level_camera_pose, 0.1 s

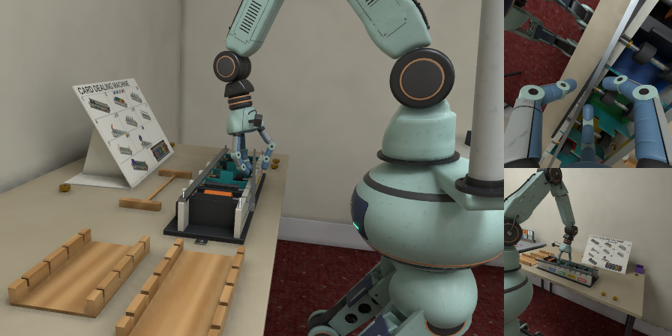R 23 266 929, 27 95 -12, -95 28 10, 45, tips 0 -27 146, 28 16 146, -28 16 147. Base. Camera 368, 2 28 96, 100 -7 0
R506566482527595488405528510045t500500500i500500500m500500500 B500500500

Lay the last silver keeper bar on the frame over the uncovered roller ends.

R506567483521597490403522509049t500493501m500501500
